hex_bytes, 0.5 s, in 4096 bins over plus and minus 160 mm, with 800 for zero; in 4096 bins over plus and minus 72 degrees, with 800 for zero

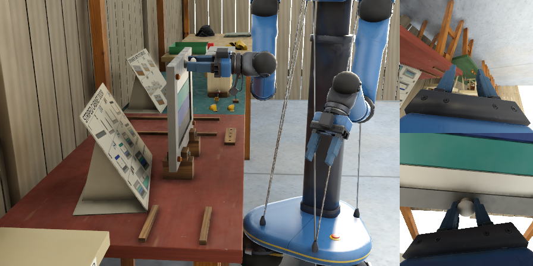R -29 220 1410, -100 -1 10, -10 27 -96, 36. L 314 438 1153, -40 79 -46, 74 -2 -68, 48. Base. Camera 555, 0 30 95, 100 1 0

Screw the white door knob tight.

8058018008047FBE3CA828008008008008008007C5800800800
